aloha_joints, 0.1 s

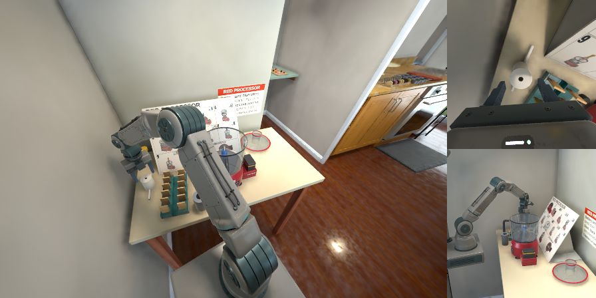R joints -7 41 25 84 -19 59 19, 597 229 103, 0 0 -100, 30 -95 0, 69. Torso joints 553. Base. Camera -2 111 683, 66 -36 -66, -48 -88 0
[-0.116, 0.722, 0.444, 1.468, -0.336, 1.025, 0.331, 0.63, 0.553, 0.000, 0.000, 0.000]

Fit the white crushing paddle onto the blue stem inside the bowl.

[-0.127, 0.737, 0.441, 1.461, -0.342, 1.017, 0.334, 0.63, 0.553, 0.000, 0.000, 0.000]
